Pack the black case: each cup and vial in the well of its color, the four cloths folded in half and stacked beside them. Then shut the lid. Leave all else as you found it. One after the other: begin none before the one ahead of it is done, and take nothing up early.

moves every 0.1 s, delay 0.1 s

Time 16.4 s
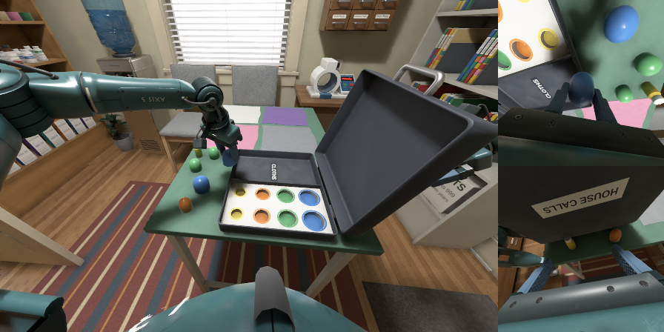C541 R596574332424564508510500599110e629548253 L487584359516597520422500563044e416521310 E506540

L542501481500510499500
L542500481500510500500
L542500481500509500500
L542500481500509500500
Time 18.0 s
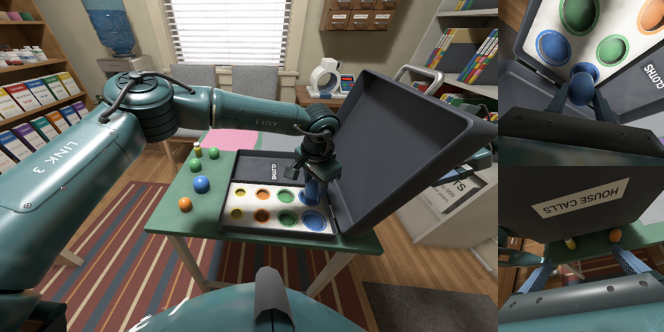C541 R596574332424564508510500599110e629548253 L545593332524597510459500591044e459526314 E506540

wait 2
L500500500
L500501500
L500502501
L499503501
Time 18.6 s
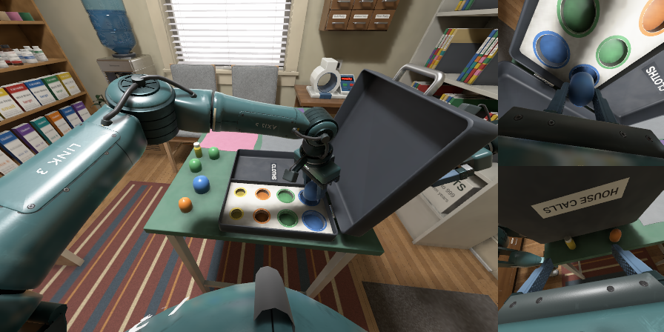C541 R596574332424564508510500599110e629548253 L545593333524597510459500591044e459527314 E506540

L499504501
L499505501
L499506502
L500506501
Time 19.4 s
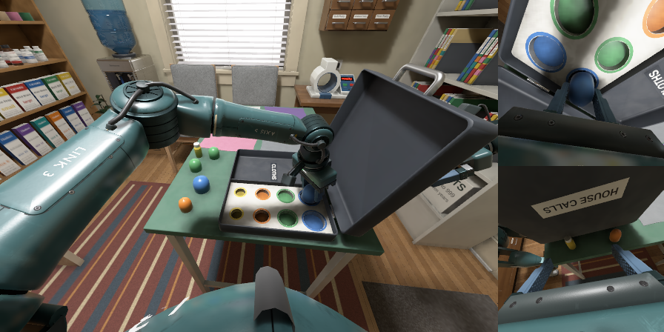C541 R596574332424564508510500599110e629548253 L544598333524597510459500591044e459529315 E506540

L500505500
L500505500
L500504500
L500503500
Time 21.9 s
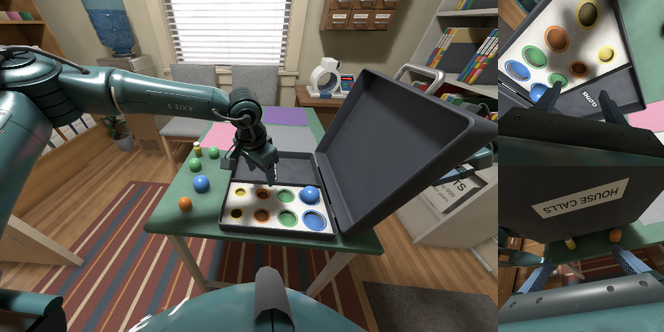C541 R596574332424564508510500599110e629547253 L502585339520596517434500575070e418518310 E506540

L452500508500490500500e463499484
L451501508500490500500
L451500508500490501500
L451500508500490501500
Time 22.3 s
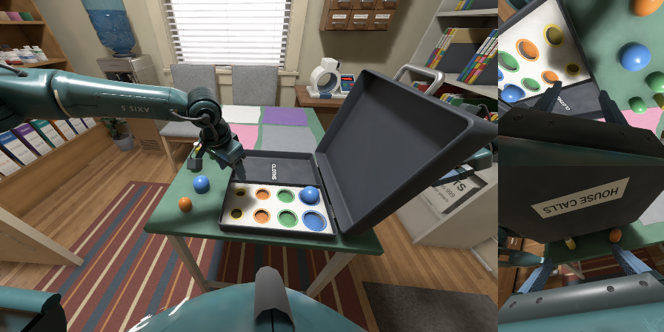C541 R596574332424564508510500599110e629548253 L481585342517596520423500564070e401519303 E506540

L455500508500490500500
L461502507499492500500
L471505505500494501500e484503487
L482508503500496501500
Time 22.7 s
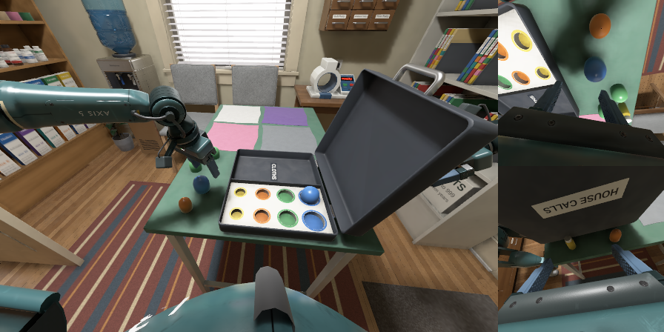C541 R596574332424564508510500599110e629548253 L463585346515597522416501554070e391521295 E506540

L491507501
hold
hold
hold
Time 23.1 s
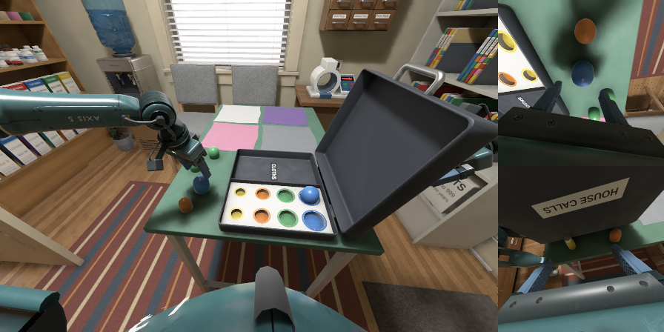C541 R596574332424564508510500599110e629547253 L459588346513597522414500552070e390522294 E506540

L501505500
L500511501
L500516501
L500519501500499500500
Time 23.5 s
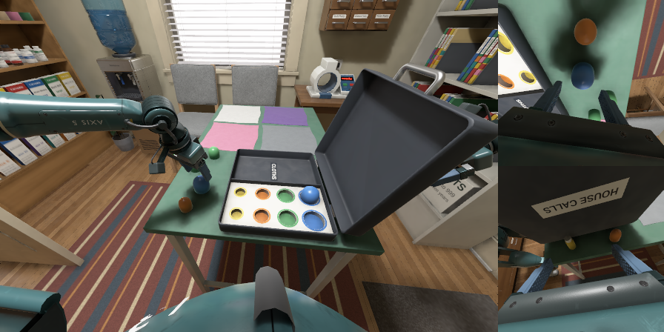C541 R596574332424564508510500599110e629547253 L459591346513597522414500552070e390523295 E506540

L500521500
L500521501
L500516500
L500510500
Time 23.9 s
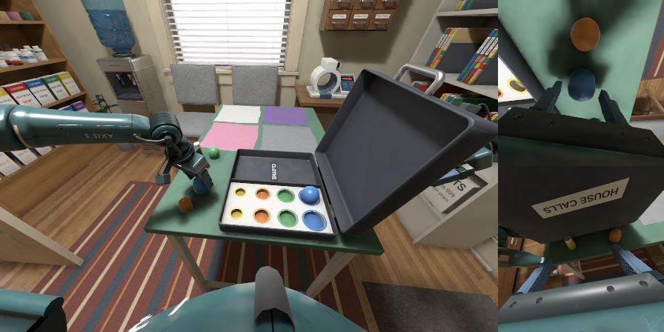C541 R596574332424564508510500599110e629547253 L459599346513597522414500551070e390526296 E506540

L500505500
hold
hold
L500499500500500500497
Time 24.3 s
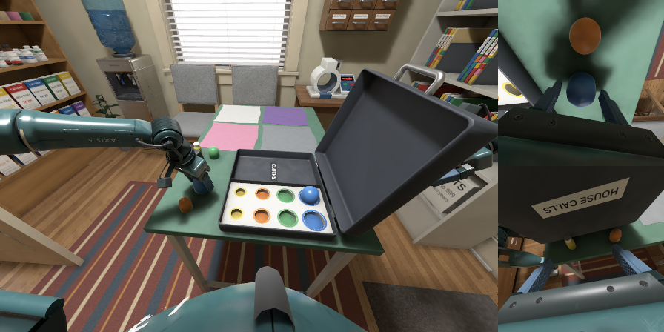C541 R596574332424564508510500599110e629547253 L459601346513597522414500551070e391528297 E506540

L500499500500500500496
L500500500
L500500500500500500497
hold
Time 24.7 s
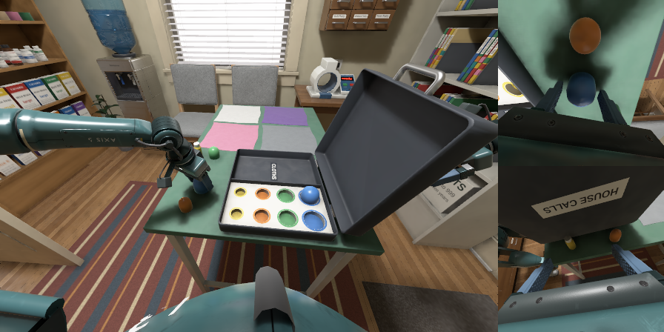C541 R596574332424564508510500599110e629547253 L459601346513597522414500551063e391528297 E506540

L500500500500500500497
hold
L500500500500500500497
hold
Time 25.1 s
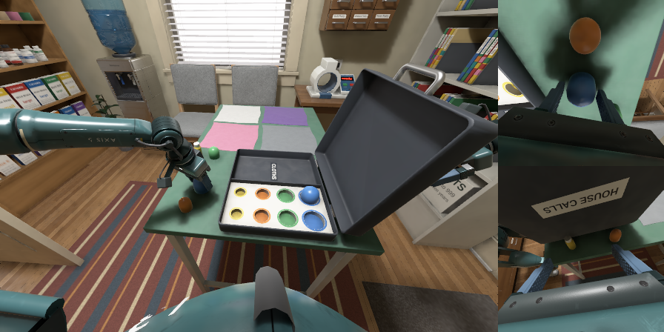C541 R596574332424564508510500599110e629547253 L459601346513597522414500551057e391528297 E506540

L500500500500500500497
hold
L500500500500500500497
hold
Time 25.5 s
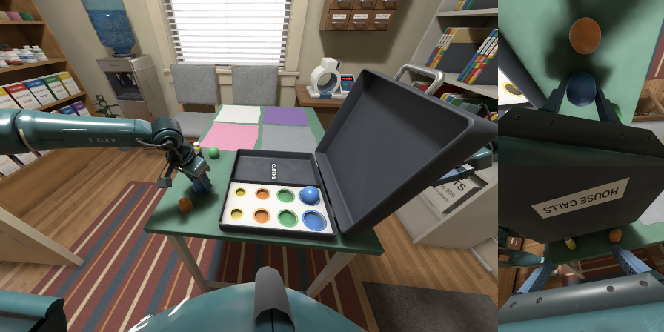C541 R596574332424564508510500599110e629547253 L459601346513597522414500551051e391528297 E506540

L500500500500500500497
hold
hold
hold
L500500500500500500497
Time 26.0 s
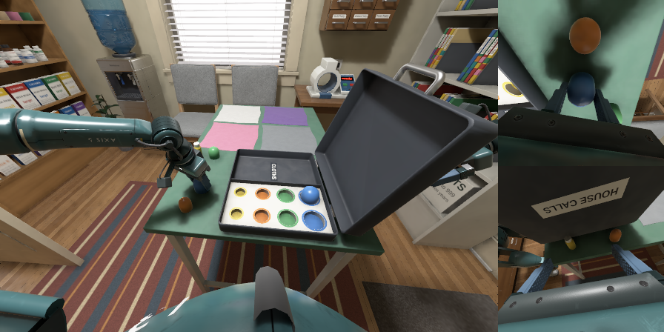C541 R596574332424564508510500599110e629547253 L459601346513597522414500551048e391528297 E506540

L500500500500500500496
hold
hold
L500490500
L500478500e499489496
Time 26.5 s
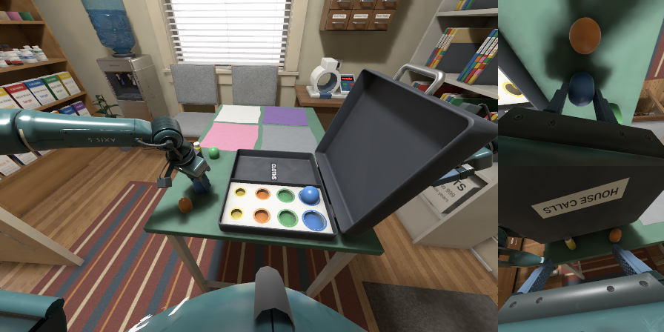C541 R596574332424564508510500599110e629547253 L459601346513597522414500551045e390527297 E506540

L501467500500500500497e499484495
L503463498500501500496e500484495
L514470495500504500509
L526483490500508500497
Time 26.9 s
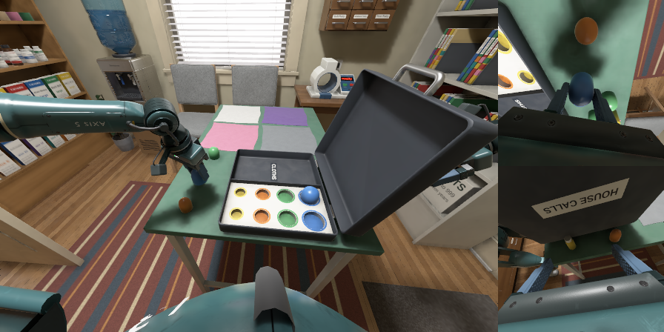C541 R596574332424564508510500599110e629548253 L460587346514597522415500552043e391521295 E506540

L536493487500511500500
L541498484500512500500
L543501483500512500509
L543501483500512500500e527494516
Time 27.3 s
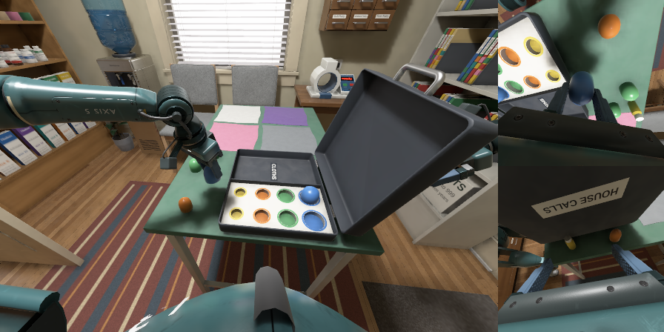C541 R596574332424564508510500599110e629548253 L476584340516597520424500565044e400519302 E506540

L542501484500512500500e529493515
L542500484500512499500e530495514
L542500483500513499500
L542500483500513500500
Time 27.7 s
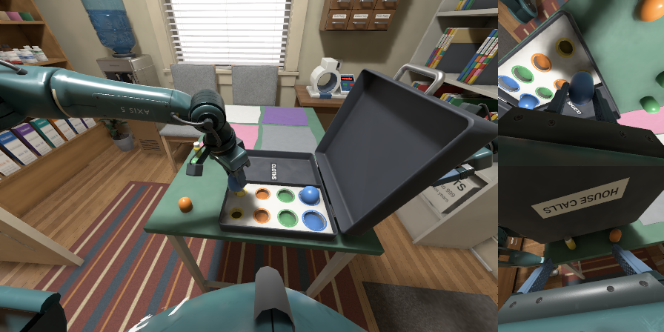C541 R596574332424564508510500599110e629547253 L494584333520597516437500577044e414516308 E506540

L542501483500512500500
L542501483500512499500
L542500484500512499500
L542500484500512500500e538501507
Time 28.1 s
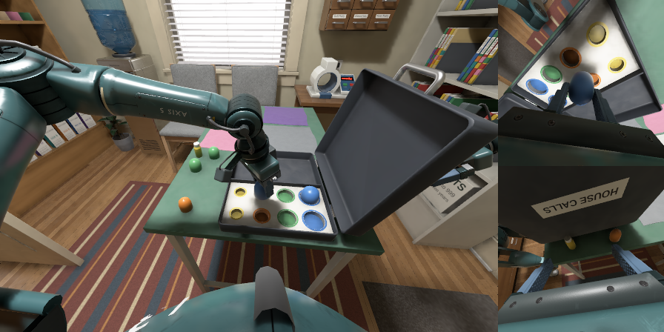C541 R596574332424564508510500599110e629547253 L513585325523597512452500588044e429517313 E506540

L542501483500513500500e539499504
L542501483500513499500
L541500483500512499500
L539502484500511500500
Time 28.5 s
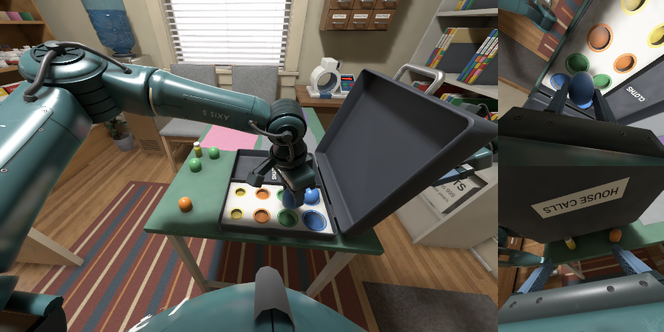C541 R596574332424564508510500599110e629547253 L531585318525597508470500595044e446518314 E506540

L530508488500509500500
L519514493500506499500
L509517497
L503517499
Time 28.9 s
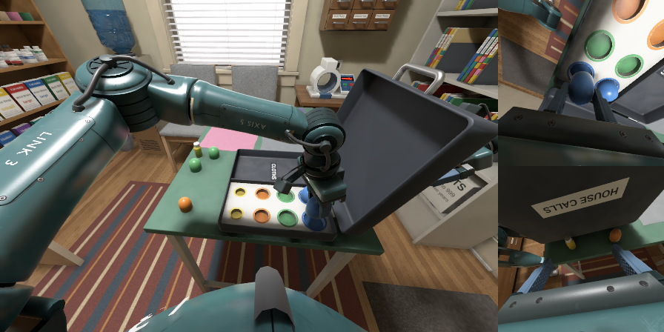C541 R596574332424564508510500599110e629547253 L542589314526597505481500598044e455522314 E506540

L500511500
hold
hold
hold
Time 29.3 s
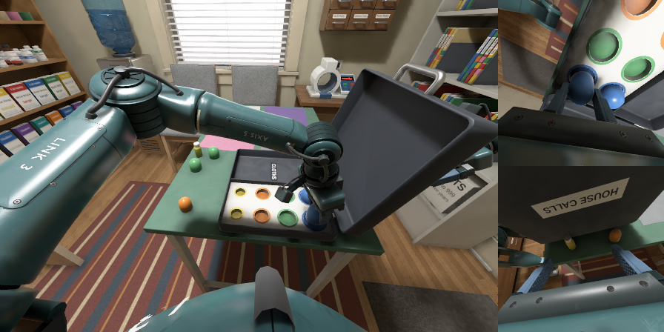C541 R596574332424564508510500599110e629547253 L542593314526596505481500598044e455524314 E506540

hold
L500501500
L500503500
L500505500
L500505500
L500505500
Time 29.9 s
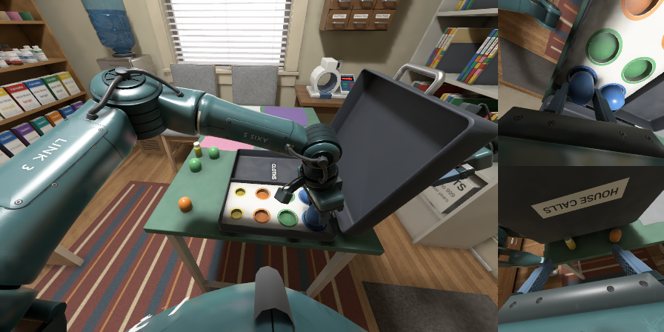C541 R596574332424564508510500599110e629547253 L542595314526596505481500598044e455525315 E506540

L500505500
L500505500
L500505500
L500505500
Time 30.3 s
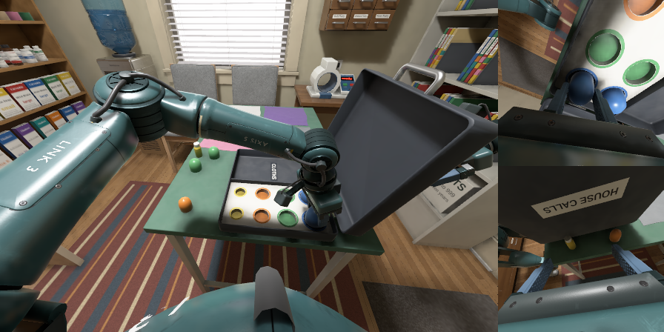C541 R596574332424564508510500599110e629547253 L542597314526596505481500598044e455526315 E506540

L500505500
L500504500
L500503500
L500502500
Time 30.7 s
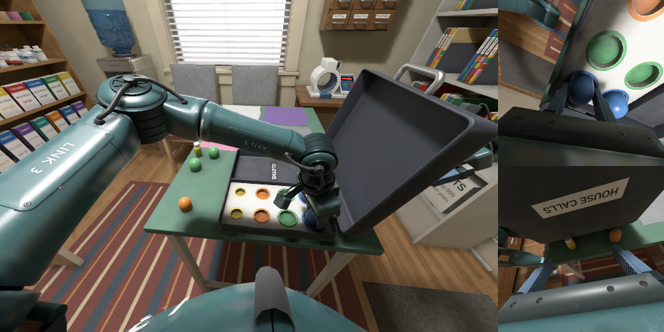C541 R596574332424564508510500599110e629547253 L542599314526596505481500598044e456527315 E506540

L500502500
hold
hold
L499501500500500500511
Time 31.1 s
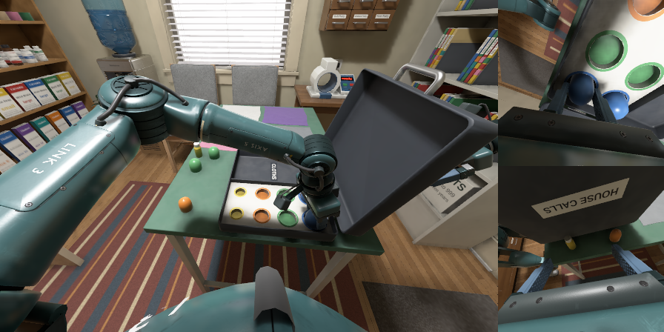C541 R596574332424564508510500599110e629547253 L542599314526596505481500598044e456527315 E506540

hold
hold
hold
L500494499
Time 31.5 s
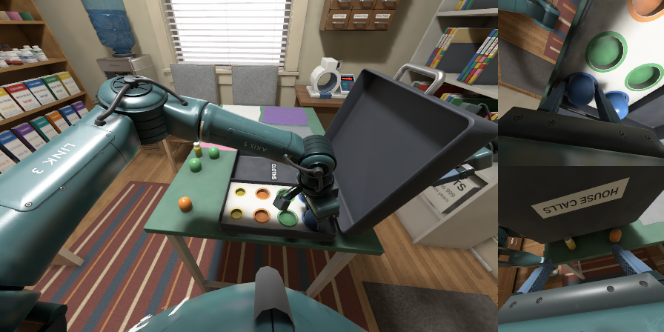C541 R596574332424564508510500599110e629547253 L542599314526596505481500598055e456527315 E506540

L498484499
L495473500
L492465501500499501500e489480497
L485469506500497501507e484480497
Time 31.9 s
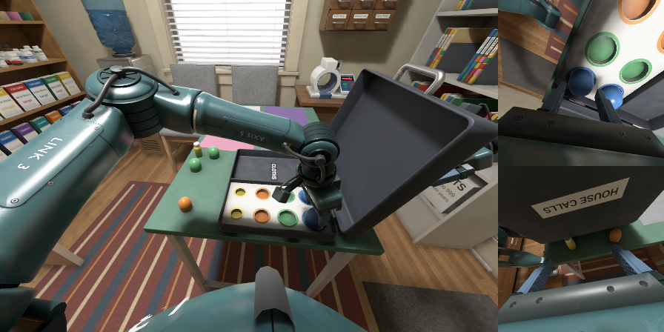C541 R596574332424564508510500599110e629547253 L540589314526597505480500598055e453522314 E506540

L475481515500493500500e475487499
L466493521500490500500e467494500
L462498524500489500500e464496499
L461500525500488500500
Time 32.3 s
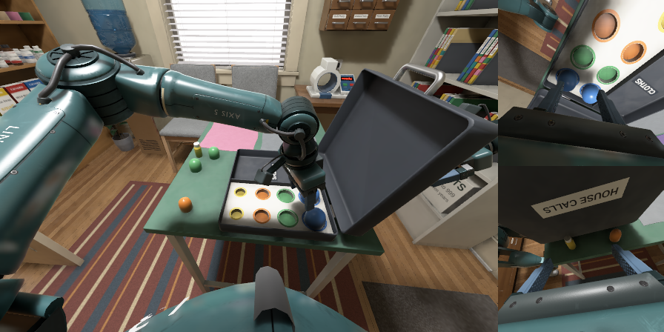C541 R596574332424564508510500599110e629547253 L527584322525596509468500595062e440518314 E506540

L460500525500488500500
L460501525500488501500
L460500526500488501500
L460500526500488500500
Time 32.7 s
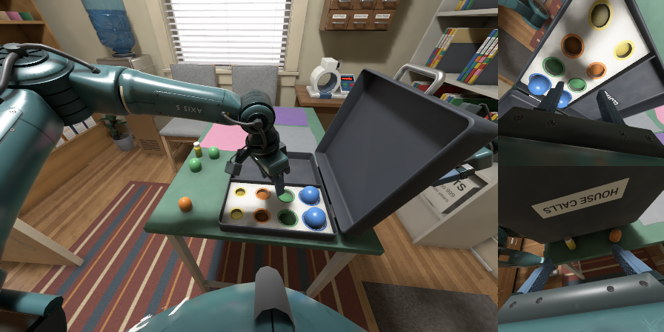C541 R596574332424564508510500599110e629547253 L510584333523597513451500587062e425518312 E506540

L460500525500488500500e471501492
L461500525500488501500e474499491
L461500525500488501500e476501491
L460501525500488500500e475503490
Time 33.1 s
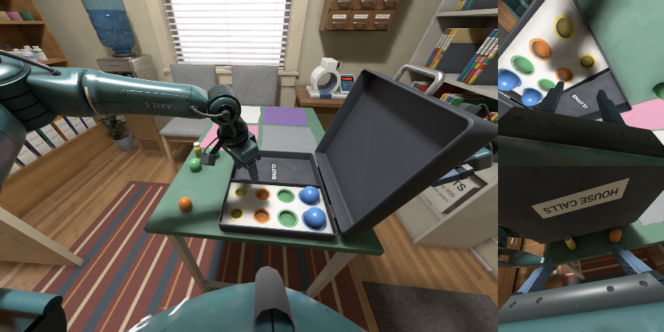C541 R596574332424564508510500599110e629548253 L493584343520597517436500577062e413519308 E506540

L460500525500488500500
L460500525500488500500
L460500525500488500500
L460500525500488501500
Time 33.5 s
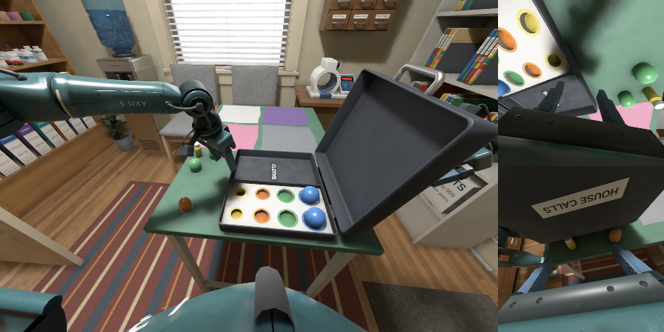C541 R596574332424564508510500599110e629548253 L475584354517597520424500564062e403521304 E506540

L460500525500488501500
L460500525500488500500e487503492
L460500525500488500500e490501493
L463501523500489500500
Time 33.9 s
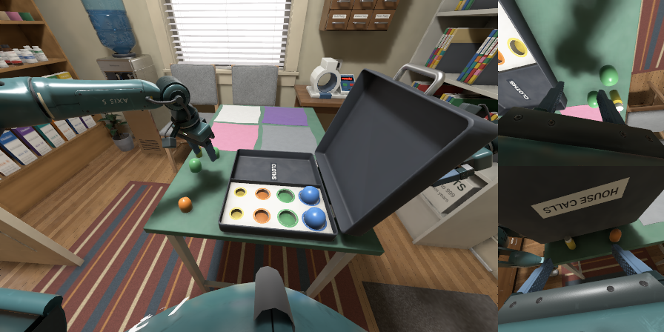C541 R596574332424564508510500599110e629547253 L458584365513597522413500550062e398522301 E506540

L470504519500491500500
L479508513500493501500
L489511507
L496510503
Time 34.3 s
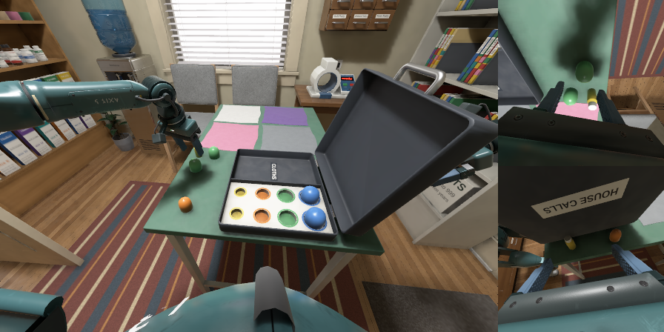C541 R596574332424564508510500599110e629547253 L449587371510597523409500541062e396524301 E506540

L499506501
hold
hold
hold
L500504500
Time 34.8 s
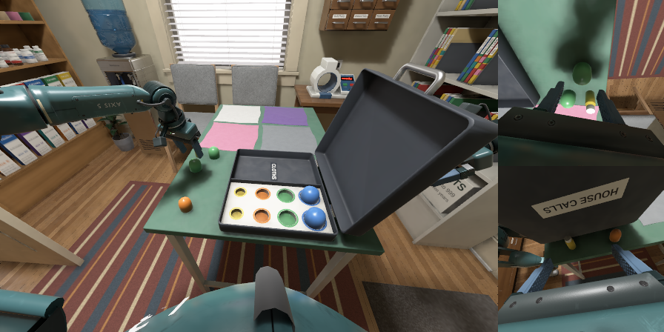C541 R596574332424564508510500599110e629547253 L448589371510597523409500541062e396525301 E506540

L500509500
L500515500500499499500
L501519500
L500521499
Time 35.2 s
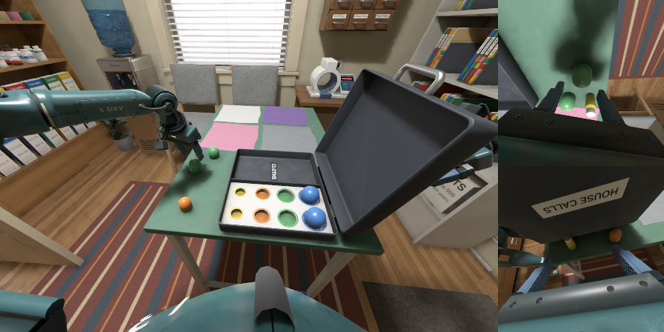C541 R596574332424564508510500599110e629547253 L448593371511597523408500540062e396528301 E506540

L500520499
L500515500
L501510500
L501505500501500500500
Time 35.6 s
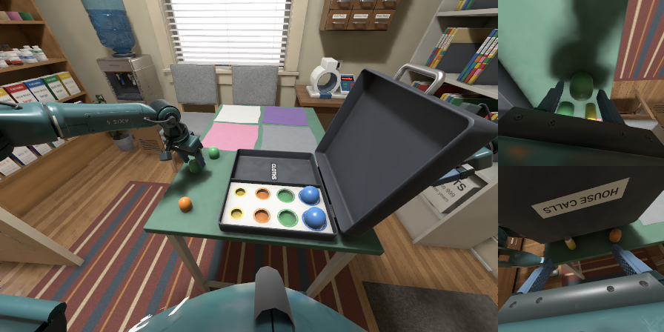C541 R596574332424564508510500599110e629547253 L448600371511597523408500540062e396530302 E506540

hold
hold
L500499500500500500497
L500500500500500500496
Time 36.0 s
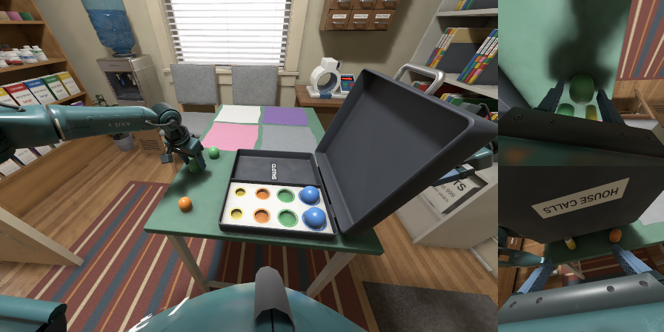C541 R596574332424564508510500599110e629547253 L449601371511596524408500540062e396531302 E506540

hold
L500500500500500500497
hold
L500500500500500500497
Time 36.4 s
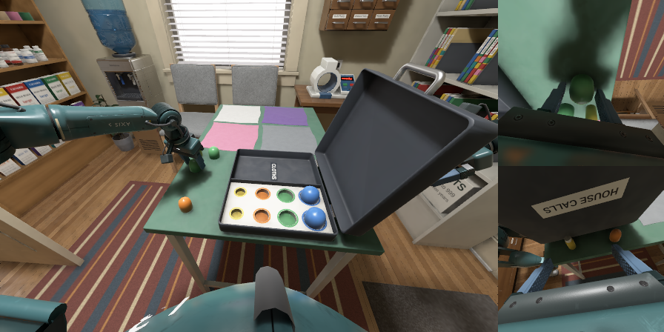C541 R596574332424564508510500599110e629547253 L449601371511596524408500540055e396531302 E506540

hold
L500500500500500500497
hold
L500500500500500500497
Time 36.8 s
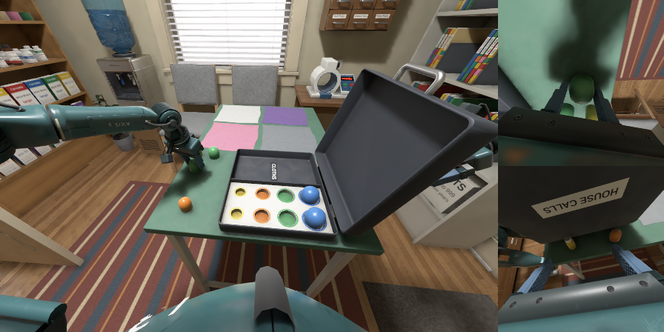C541 R596574332424564508510500599110e629547253 L449601371511596524408500540049e396531302 E506540

hold
L500500500500500500497
hold
L500500500500500500497
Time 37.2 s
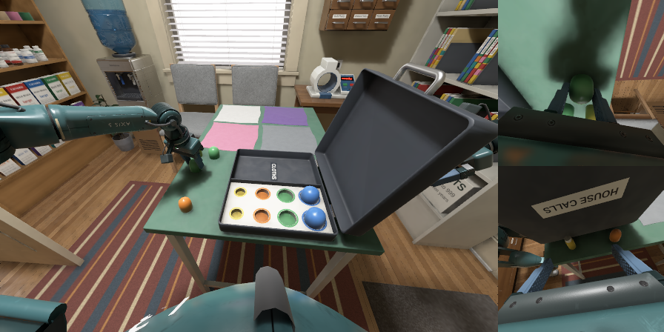C541 R596574332424564508510500599110e629547253 L448601371511596524408500540043e396531302 E506540

hold
hold
hold
L500500500500500500497
L500500500500500500496
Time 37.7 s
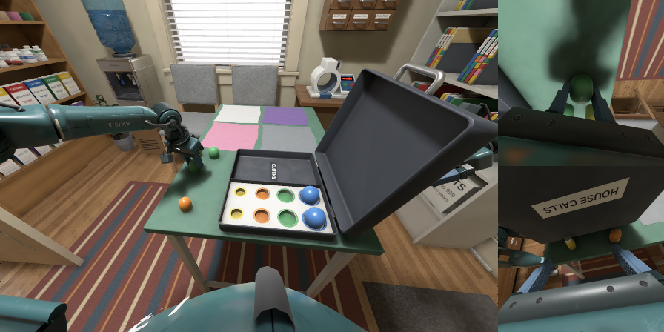C541 R596574332424564508510500599110e629547253 L448601371511596524408500540040e396531302 E506540

hold
hold
L500489500
L500477499e499488497
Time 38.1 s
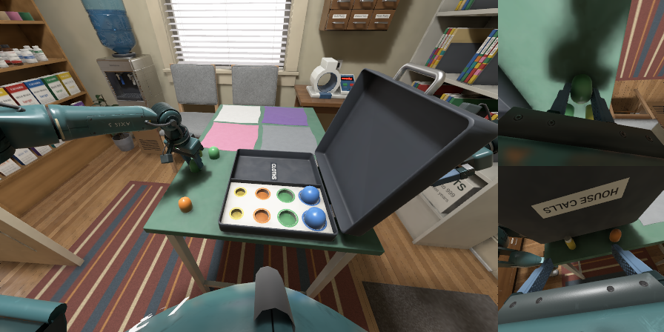C541 R596574332424564508510500599110e629547253 L448601371510596524408500540037e396530302 E506540

L501465499e499484496
L504462498499501500500e501484497
L516471493499504500500e505487500
L530484487500506500500e509490504
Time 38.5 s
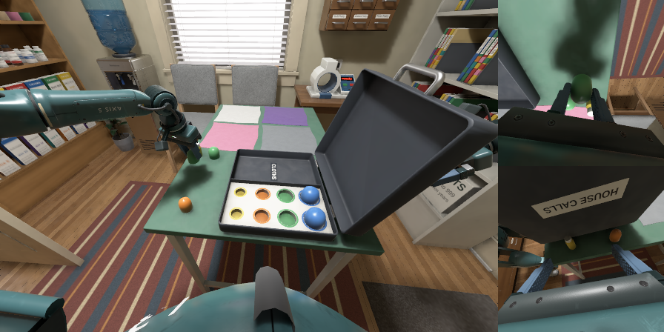C541 R596574332424564508510500599110e629548253 L450587370511597524409500541037e396524301 E506540

L539494482500508500500e512494507
L542499481500509500500e515495509
L544502480500509500500e518496510
L545501480500509500500e521495511
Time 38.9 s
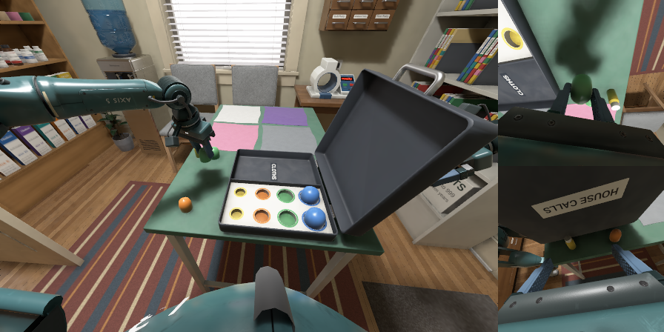C541 R596574332424564508510500599110e629548253 L467585363514597522415500552037e403521304 E506540

L544500480500509500500
L544500480500509500500
L544501480500509500500
L544501480499509500500
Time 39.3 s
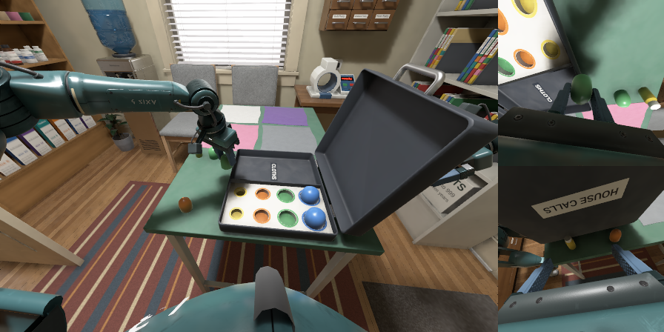C541 R596574332424564508510500599110e629547253 L486585354516597520422500563037e413520309 E506540

L543500480499509499500
L543501480500509499500e530496508
L544501480500509500500
L544500480500509500500
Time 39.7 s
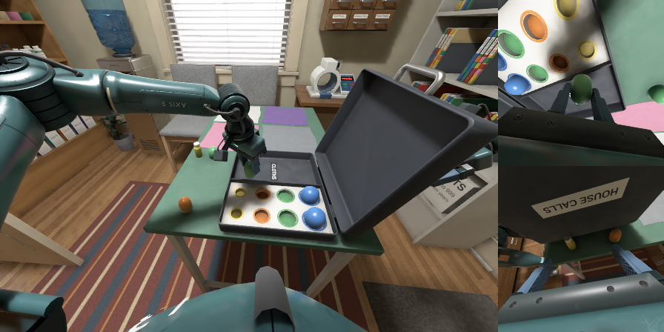C541 R596574332424564508510500599110e629547253 L504585345519597518431500573037e426518313 E506540

L544500480500509500500
L541502481500509500500
L532508484500507499500
L522513490500505499500
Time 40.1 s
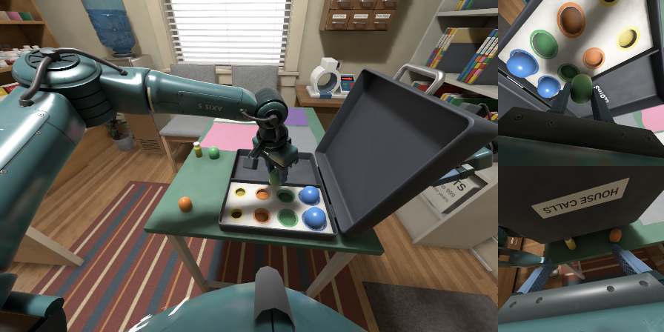C541 R596574332424564508510500599110e629547253 L522586337520597515441500581037e440520315 E506540

L511517495
L503517498
L500511500
hold
